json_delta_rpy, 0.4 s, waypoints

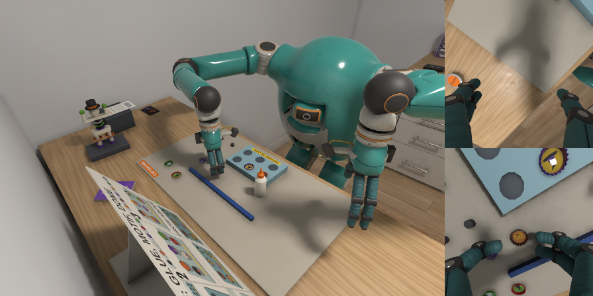R 503 -74 22, -1 0 -100, 45 89 0, 47, tips 0 -33 130, 12 31 131, -12 31 131. L 427 318 131, 0 0 -100, -82 -57 0, 126, tips 0 73 146, 12 -71 147, -12 -71 147. Base. Camera 880 443 557, -51 -63 -59, -75 66 -5

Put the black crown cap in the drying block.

{"right": {"position": {"x": -1.1, "y": -0.4, "z": -18.0}, "rotation": {"roll": 0.0, "pitch": 0.0, "yaw": 0.1}, "grip": 0.14, "thumb": {"thumb_x": 0.0, "thumb_y": 14.8, "thumb_z": 0.1}, "index": {"index_x": 0.0, "index_y": -12.9, "index_z": 0.0}, "middle": {"middle_x": 0.0, "middle_y": -15.2, "middle_z": 0.1}}, "left": {"position": {"x": 0.1, "y": -0.3, "z": -0.1}, "thumb": {"thumb_x": 0.0, "thumb_y": 0.3, "thumb_z": 0.1}, "index": {"index_x": 0.0, "index_y": 0.1, "index_z": 0.1}, "middle": {"middle_x": 0.0, "middle_y": -0.2, "middle_z": 0.1}}}
